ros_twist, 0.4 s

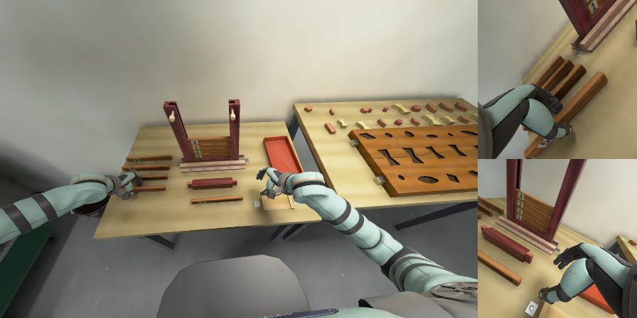R 400 -124 837, 1 39 -92, 100 -3 0, 49, tips 13 8 104, 18 70 106, 3 70 106. L 482 359 749, -4 -1 -100, -100 9 4, 30, tips 13 -17 105, 17 -60 106, 4 -61 105. Base. Camera 146 -8 1344, 60 -8 -80, -11 -99 2

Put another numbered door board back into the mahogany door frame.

right_twist: {linear: {x: 0.000, y: 0.000, z: 0.000}, angular: {x: 0.00, y: 0.00, z: 0.00}}
right_gripper: {position: 0.049}
right_thumb: {thumb_x: 0.000, thumb_y: 0.000, thumb_z: 0.000}
right_index: {index_x: 0.000, index_y: 0.000, index_z: 0.000}
right_middle: {middle_x: 0.000, middle_y: 0.000, middle_z: 0.000}
left_twist: {linear: {x: -0.001, y: 0.000, z: -0.021}, angular: {x: 0.00, y: 0.00, z: 0.00}}
left_gripper: {position: 0.030}
left_thumb: {thumb_x: 0.000, thumb_y: 0.000, thumb_z: 0.000}
left_index: {index_x: 0.000, index_y: 0.000, index_z: 0.000}
left_middle: {middle_x: 0.000, middle_y: 0.000, middle_z: 0.000}
cmd_vel: {linear: {x: 0.000, y: 0.000}, angular: {z: 0.000}}
